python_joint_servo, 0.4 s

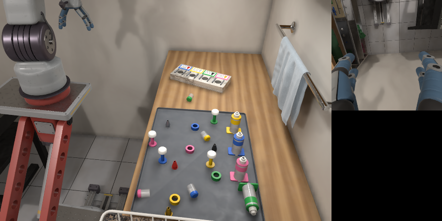R joints -11 21 115 0 44 -79, 653 91 288, 0 0 -100, 0 100 0, 126, tips 18 -74 147, 18 74 147, -18 74 147, -18 -74 147. Torso joints 562. Base. Camera -550 -582 739, 78 15 -60, 18 -98 -1
arm.servo_j([-0.191, 0.371, 2.009, 0.000, 0.761, -1.380])
arm.gripper.move(0.126)
arm.move_thumb(0.018, -0.074, 0.147)
arm.move_index(0.018, 0.074, 0.147)
arm.move_middle(-0.018, 0.074, 0.147)
arm.move_ring(-0.018, -0.074, 0.147)
torso.move(0.562)
base.move(0.000, 0.000, 0.000)

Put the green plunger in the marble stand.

arm.servo_j([-0.192, 0.370, 2.009, -0.001, 0.762, -1.378])
base.move(0.048, 0.001, -0.022)
